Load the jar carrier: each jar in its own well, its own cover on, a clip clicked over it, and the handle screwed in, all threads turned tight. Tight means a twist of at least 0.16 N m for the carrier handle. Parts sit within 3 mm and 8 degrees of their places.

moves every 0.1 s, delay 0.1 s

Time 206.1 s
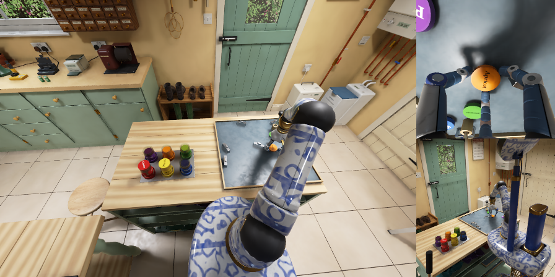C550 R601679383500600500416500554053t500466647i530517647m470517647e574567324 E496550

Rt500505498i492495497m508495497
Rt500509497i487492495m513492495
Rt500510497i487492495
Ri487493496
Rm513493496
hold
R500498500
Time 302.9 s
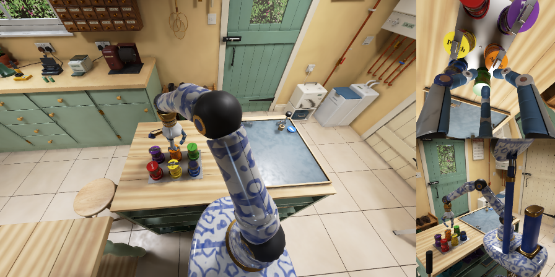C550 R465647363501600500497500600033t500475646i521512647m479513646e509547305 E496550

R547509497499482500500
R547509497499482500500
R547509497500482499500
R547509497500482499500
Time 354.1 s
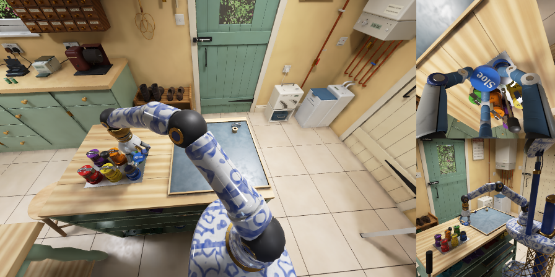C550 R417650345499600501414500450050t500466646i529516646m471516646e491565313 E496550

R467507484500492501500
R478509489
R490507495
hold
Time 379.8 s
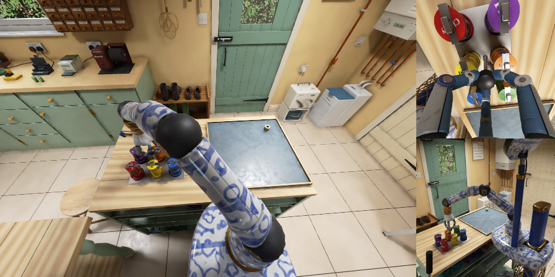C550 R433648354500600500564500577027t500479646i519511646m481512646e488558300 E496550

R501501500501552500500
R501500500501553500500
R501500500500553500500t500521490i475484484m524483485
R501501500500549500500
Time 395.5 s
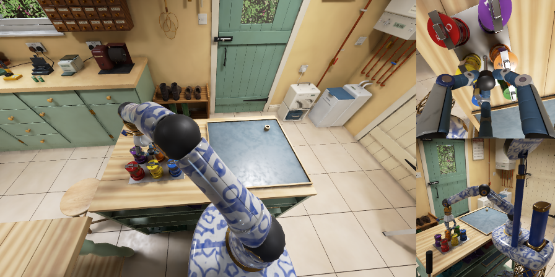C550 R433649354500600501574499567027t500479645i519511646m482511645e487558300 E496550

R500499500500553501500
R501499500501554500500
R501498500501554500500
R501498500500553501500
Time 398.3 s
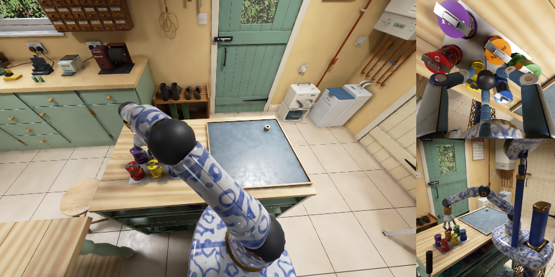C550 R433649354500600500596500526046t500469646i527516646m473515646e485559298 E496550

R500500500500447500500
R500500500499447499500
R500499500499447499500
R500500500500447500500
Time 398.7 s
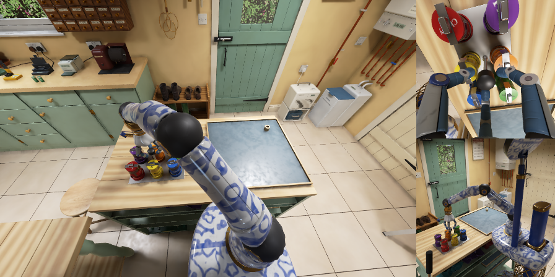C550 R433649354500600500550500587046t500469646i527516646m473515646e489558302 E496550

R500500500500447500500
R500499500500448500500
R500500500500447500500
R501500500500447499500
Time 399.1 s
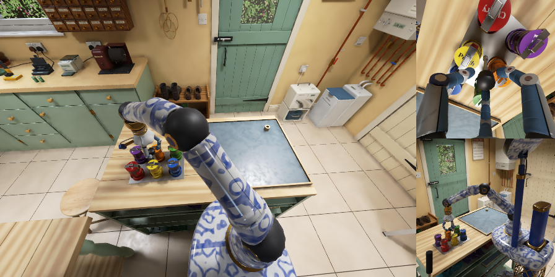C550 R433649354500600500474500597046t500469646i527516646m473515646e492558306 E496550

R501500500500447499500
R500500500499447499500
R500500500499447499500
R500500500500447500500
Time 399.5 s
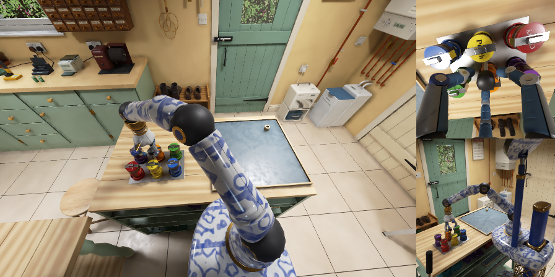C550 R433649354500600500414500550046t500469646i527516646m473515646e495559310 E496550

R500500500500447500500
R500500500500447500500
R500500500500447499500
R500500500500447499500
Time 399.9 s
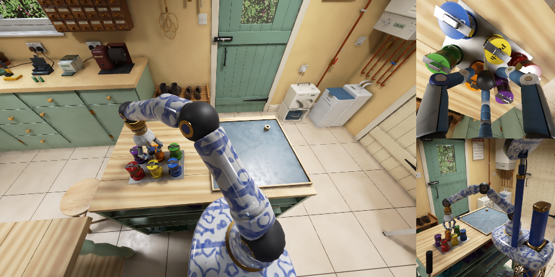C550 R433649354500600500403500475046t500469646i527516646m473515646e498560314 E496550

R500500500500447500500
R500500500500448500500
R501499500500447499500t500502500i498499500m502499500
R500500500500447499500t500508500i493496500m506496500
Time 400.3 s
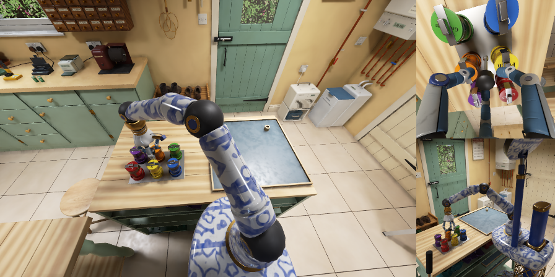C550 R433649354500600500449500414046t500469646i527516646m473515646e501562318 E496550

R500500500500451500500t500511500i490494500m510494500
R500500500500469500500t500506500i495497500m505497500
R500500499500488500500t500505498i493496497m507496497
Rt500512494i484490491m516492491
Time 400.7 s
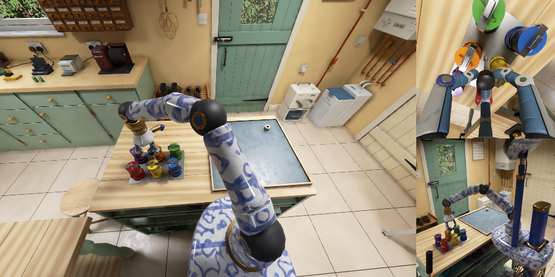C550 R433649354500600500512500401031t500477647i520512647m479511647e503564321 E496550

Rt500520490i476485485m525487485
Rt500520490i476485485
hold
hold
R500499500500504500500
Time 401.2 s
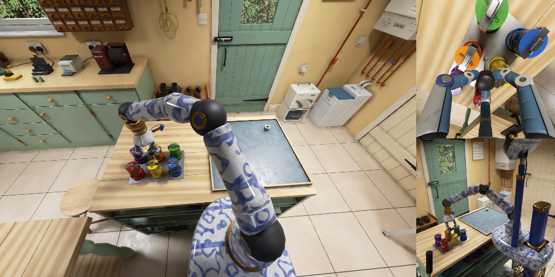C550 R433649354501600500514500401028t500478646i519511646m481510645e503564321 E496550

R500499500500522500500
R501499500500541500500
R501499499500551501500
R500499499500553501500
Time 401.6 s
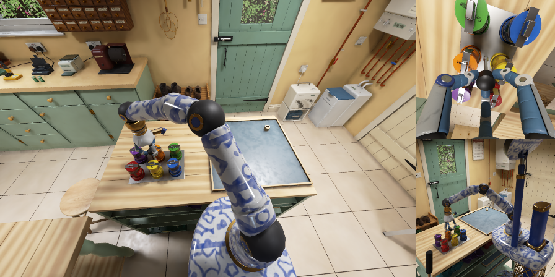C550 R433649354501600500474500403028t500478645i519511646m481511645e502563319 E496550

R500499499500554500500
R501499499500553500500
R501499499500553501500
R501499499500553501500
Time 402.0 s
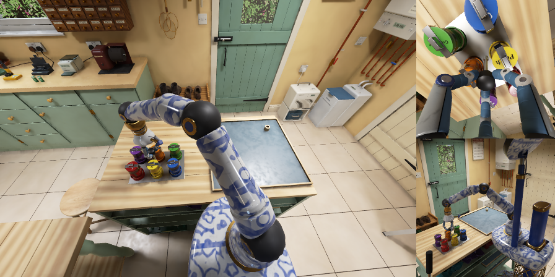C550 R433649354501600500413500450028t500478645i519511646m481511645e499561315 E496550

R500499499500554500500
R500499499500554500500
R500499499500553501500
R500498499500553501500
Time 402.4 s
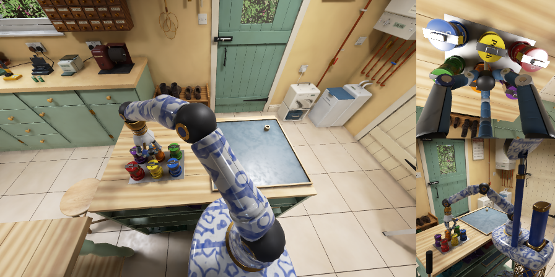C550 R433649354500600499404500527027t500478645i519511646m481511645e496560311 E496550

R500498499500553500500
R500499499501553500500
R500499499501553500500
R500498499500553501500
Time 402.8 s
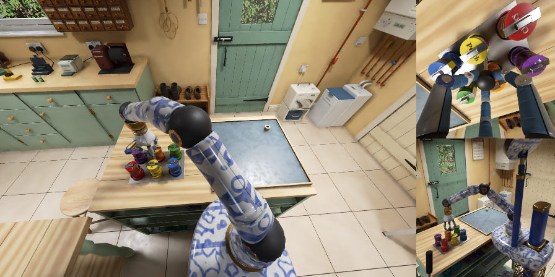C550 R433649354500600500450500587027t500479645i519511646m481511645e493559307 E496550

R500498500500553501500
R500498500501553500500
R500499500501553500500
R500499500501553500500
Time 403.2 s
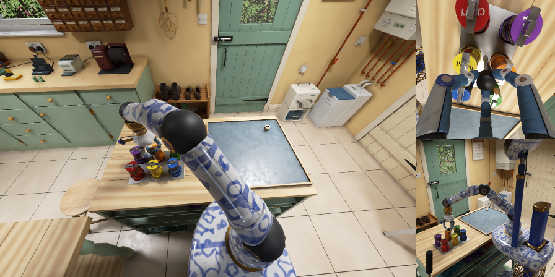C550 R433649354500600500526500597027t500479645i519511646m481511645e490558304 E496550

R500498500500553501500
R500498500500553501500m522486486
R500498500501553500500
R500498500501553500500
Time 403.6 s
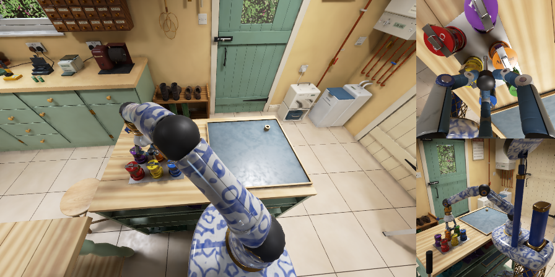C550 R433649354500600500586501551027t500478645i519511646m481511645e487558300 E496550

R500498500500554500500
R501498500500553500500
R501498500501553500500
R501498500501550500500
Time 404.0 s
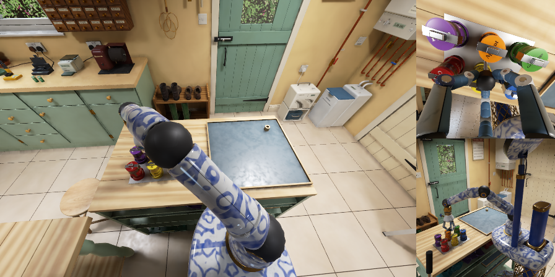C550 R433649354500600500597500475027t500478645i519511646m481510645e484560296 E496550

R501498500500532500500
hold
hold
hold
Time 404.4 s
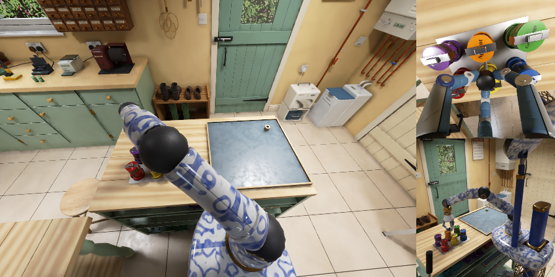C550 R433649354500600500581500441027t500478645i519511646m481510645e481561294 E496550

Rt500510496i487492494m512493494
Rt500499500i499500500m501500500
Ri501500500m499500500
Rt500499500i501501500m499501500
Rt500499499i501501499m499501499
Rt500498499i502501499m499501499
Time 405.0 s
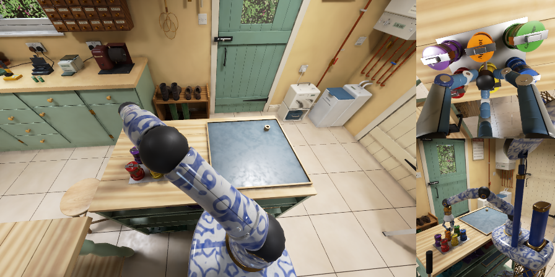C550 R433649354500600500581500441032t500476646i521512646m479511646e481561294 E496550

Rt500494500i505503500m495503500
Rm495503501
Rt500496501i504502501
hold
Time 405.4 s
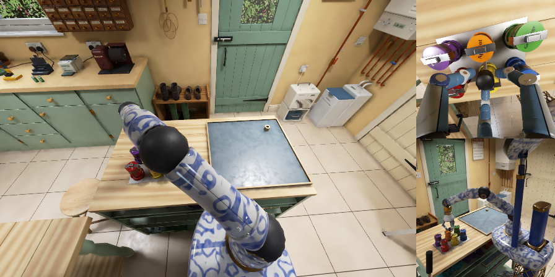C550 R433649354501600500581500441043t500470646i525514646m475514646e481561294 E496550

hold
hold
R500500500500479500500
R500500500500457500500
R500500500500447500500
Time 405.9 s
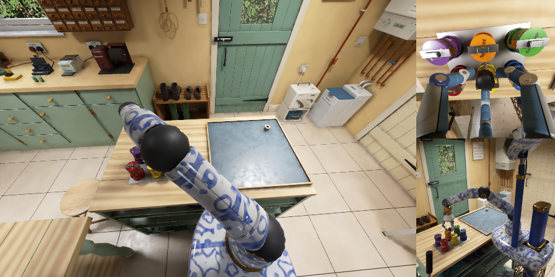C550 R433649354500600500591500459045t500469646i526515647m474515646e482560295 E496550

R500500500500447499500
R500499500500447499500
R500499500499447500500
R501500500499447500500
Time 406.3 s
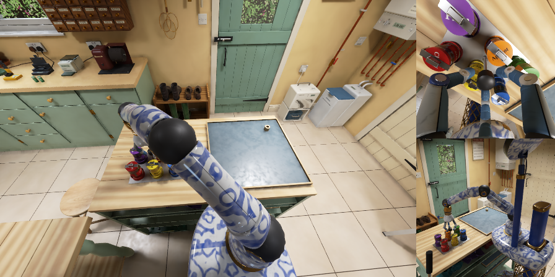C550 R433649354501600500594499535045t500469646i526515647m474515646e485559298 E496550

R500500500500447499500
R500500500500447499500
R500500500499447500500
R501500500499447500500
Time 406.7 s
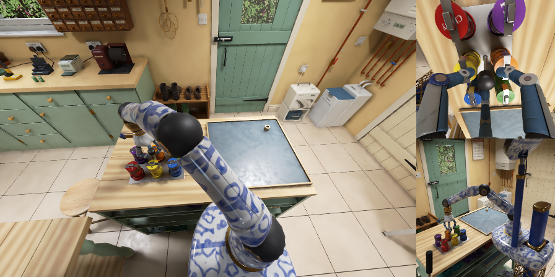C550 R433649354501600500542499591045t500469646i526515647m474515646e489558302 E496550

R500499500500447499500
R500499500500447499500
R500500500499447500500
R500500500499447500500
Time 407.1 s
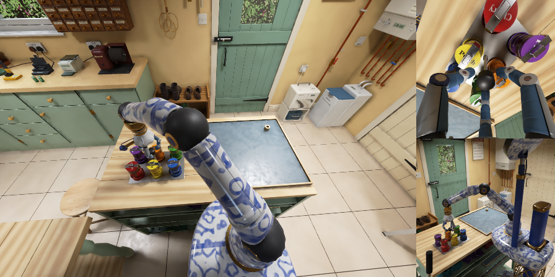C550 R433649354501600500465500594045t500469646i526515647m474515646e492558306 E496550

R500500500500447499500
R500500500500447499500
R500500500499447499500
R500500500499447500500
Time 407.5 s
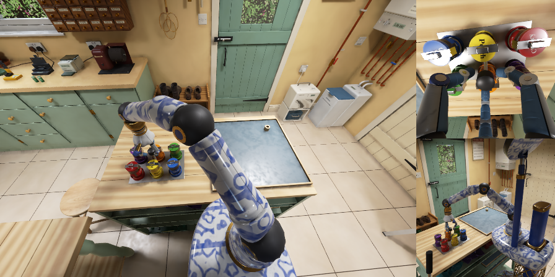C550 R433649354501600500409501542045t500469646i526515647m474515646e495559310 E496550

R500500500500448500500
R501500500500447499500
R501500500500447499500
R500500500499447500500
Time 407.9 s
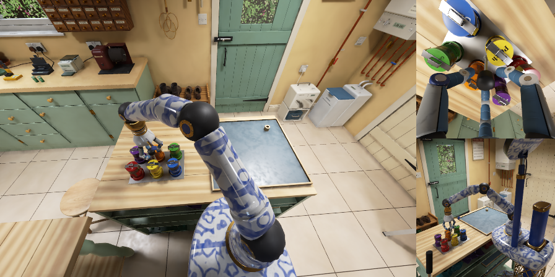C550 R433649354501600500406501466045t500469646i526515647m474515646e498560314 E496550

R500500499499447500500
R500500500500447499500
R500500500500447499500t500502500i498499500m502499500
R500500500500447500500t500508500i493496500m507497500
